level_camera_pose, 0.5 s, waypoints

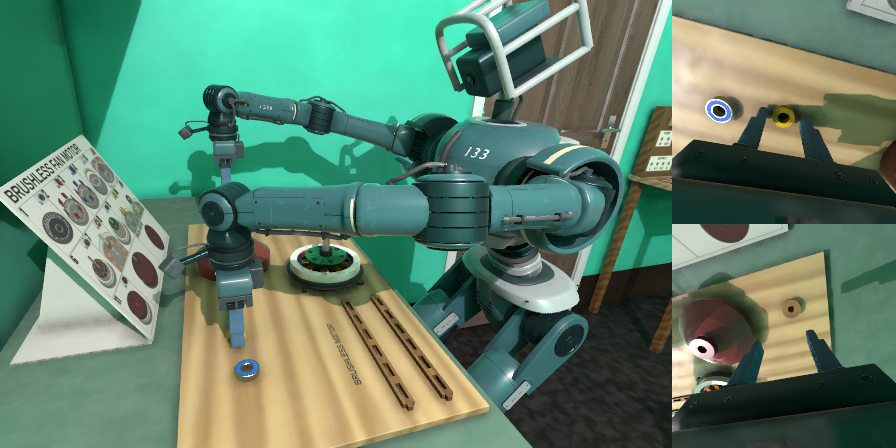R -254 291 910, 0 100 -1, -29 1 96, 60. L -142 400 515, 1 100 -1, -31 1 95, 46. Base. Camera 431, 2 38 93, 100 -5 0
R436573478500600499471501596060 L464600379501600499469501595046 B500500500

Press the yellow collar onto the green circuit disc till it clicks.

L464601379501600499469501595006
